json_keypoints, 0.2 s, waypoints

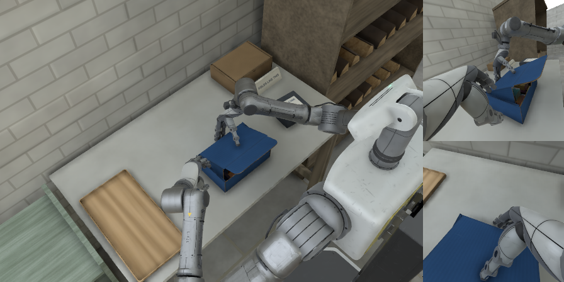R 605 -1 902, -47 42 -78, 86 1 -52, 104, tips 9 -12 132, 25 112 135, 6 113 135, -11 113 131. L 515 181 947, -1 -50 -87, -73 60 -33, 58, tips 13 -14 134, 25 -88 136, 6 -88 136, -11 -89 131. Base. Camera -86 624 2173, 46 -37 -81, -67 -74 -4
{"right": {"points": [662.1, -50.7, 995.6, 552.5, -1.1, 934.4, 658.4, -0.2, 870.5], "thumb": [8.6, -11.6, 132.4], "index": [24.9, 112.2, 134.9], "middle": [6.5, 112.6, 135.0], "ring": [-11.4, 112.8, 131.5]}, "left": {"points": [516.9, 240.8, 1051.3, 486.9, 204.0, 934.5, 543.8, 157.6, 960.4], "thumb": [12.6, -14.1, 133.8], "index": [24.6, -88.1, 135.5], "middle": [6.3, -88.3, 135.5], "ring": [-11.3, -88.8, 131.4]}, "base": [0.0, 0.0, 0.000]}

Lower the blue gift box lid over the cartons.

{"right": {"points": [651.0, -51.3, 991.1, 546.6, -1.0, 921.7, 657.1, -0.9, 866.1], "thumb": [9.4, -8.4, 133.2], "index": [24.8, 112.9, 134.3], "middle": [6.4, 112.8, 135.0], "ring": [-11.4, 112.8, 131.4]}, "left": {"points": [475.8, 244.0, 1054.0, 431.0, 231.7, 936.6, 481.1, 172.7, 949.9], "thumb": [12.7, -13.7, 133.8], "index": [24.6, -87.9, 135.5], "middle": [6.3, -88.5, 135.6], "ring": [-11.2, -89.1, 131.4]}, "base": [0.1, 0.0, 0.000]}
